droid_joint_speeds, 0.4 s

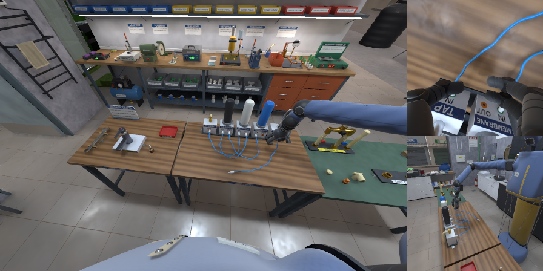R joints 87 58 -112 94 -57 -15 24, 804 -497 89, 24 -7 -97, -16 98 -11, 41, tips 0 -32 159, 15 31 160, -15 31 160. Torso joints 843. Base. Camera 136 -6 858, 68 3 -74, 4 -100 -1

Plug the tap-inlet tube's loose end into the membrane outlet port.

[0.00, 0.11, -0.08, 0.54, 0.14, -0.54, -0.39, 0.73, 0.000, 0.000, 0.000, 0.000, 0.000, 0.000, 0.000, 0.000, 0.000, 0.000, 0.000, 0.000, 0.000]
